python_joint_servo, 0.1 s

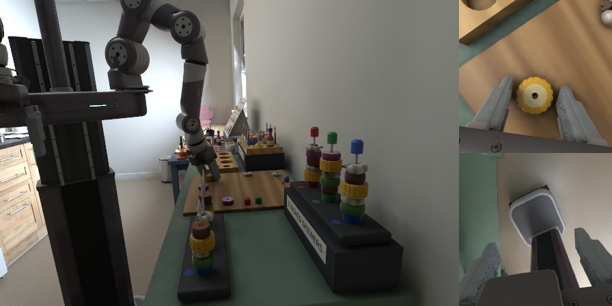R joints -17 7 34 123 0 16 31, 309 -113 231, 0 0 -100, -26 -97 0, 94. L joints 46 24 85 84 -138 31 19, 160 404 33, -12 38 -92, 97 26 -2, 55. Torso joints 887. Base. Camera 921 -23 317, -81 55 -23, 57 82 -4
right.servo_j([-0.290, 0.128, 0.586, 2.146, 0.002, 0.280, 0.549])
right.gripper.move(0.094)
left.servo_j([0.804, 0.423, 1.476, 1.459, -2.411, 0.543, 0.333])
left.gripper.move(0.055)
torso.move(0.887)
base.move(0.000, 0.000, 0.000)

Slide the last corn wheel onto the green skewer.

right.servo_j([-0.290, 0.129, 0.587, 2.145, 0.001, 0.281, 0.550])
left.servo_j([0.806, 0.426, 1.480, 1.453, -2.416, 0.544, 0.336])
